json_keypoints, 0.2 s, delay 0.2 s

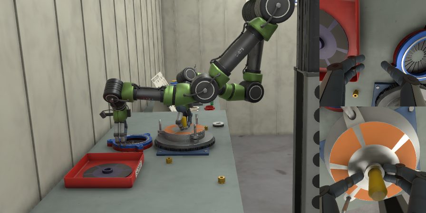R 439 7 76, 0 -4 -100, -26 -96 4, 38, tips 0 -26 127, 12 29 131, -12 28 131. L 680 176 79, 0 -4 -100, 0 -100 4, 36, tips 0 28 145, 12 -26 146, -12 -26 147. Base. Camera 301 1611 519, 15 -97 -20, -99 -14 -6
{"right": {"points": [439.3, 12.5, 195.8, 446.2, 35.0, 74.6, 431.3, -20.7, 77.2], "thumb": [0.0, -26.2, 127.3], "index": [11.5, 28.8, 130.9], "middle": [-11.5, 28.4, 130.6]}, "left": {"points": [679.5, 180.5, 198.9, 679.9, 147.8, 80.1, 680.0, 204.1, 78.0], "thumb": [0.0, 27.6, 145.4], "index": [11.5, -25.7, 146.5], "middle": [-11.5, -26.0, 146.6]}, "base": [0.0, 0.0, 0.000]}

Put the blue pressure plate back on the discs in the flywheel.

{"right": {"points": [440.5, 13.6, 266.5, 447.5, 40.7, 145.1, 430.2, -23.9, 148.2], "thumb": [0.0, -32.4, 129.3], "index": [11.5, 32.0, 130.9], "middle": [-11.5, 31.5, 130.1]}, "left": {"points": [679.9, 181.1, 198.7, 680.2, 148.5, 79.9, 680.3, 204.6, 77.7], "thumb": [0.0, 27.8, 145.8], "index": [11.5, -26.4, 146.4], "middle": [-11.5, -26.5, 146.6]}, "base": [0.1, 0.1, 0.000]}
